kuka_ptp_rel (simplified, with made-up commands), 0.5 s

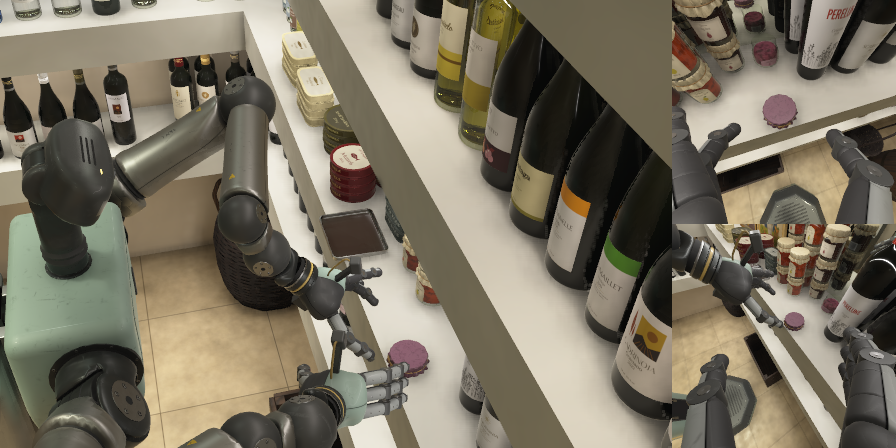R joints 36 123 -21 134 -16 37 -172, 433 -250 197, 47 68 -57, 86 -49 12, 126, tips 0 -75 145, 23 74 147, 0 74 147, -23 74 147. L joints 118 9 -89 119 -84 -20 -89, 516 -76 103, 69 -22 -69, -35 -94 -6, 99, tips 0 59 145, 23 -102 129, 0 -58 147, -23 -102 129. Torso joints 874. Camera 196 -973 1148, 21 73 -65, 96 -26 2

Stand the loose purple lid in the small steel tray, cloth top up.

R: PTP_REL {A1 -0.07, A2 0.00, A3 0.20, A4 -0.13, A5 -0.03, A6 0.12, A7 0.11}
L: PTP_REL {A1 3.71, A2 -0.03, A3 -10.75, A4 -3.13, A5 12.34, A6 -0.67, A7 -4.43}
L: GRIP(91.4)
L: SET_thumb({thumb_x 0.0, thumb_y -2.9, thumb_z 0.0})
L: SET_index({index_x 0.0, index_y -1.6, index_z 0.2})
L: SET_middle({middle_x 0.0, middle_y 1.8, middle_z 0.0})
L: SET_ring({ring_x 0.0, ring_y -1.6, ring_z 0.2})
SET_torso({t1 -1.2})
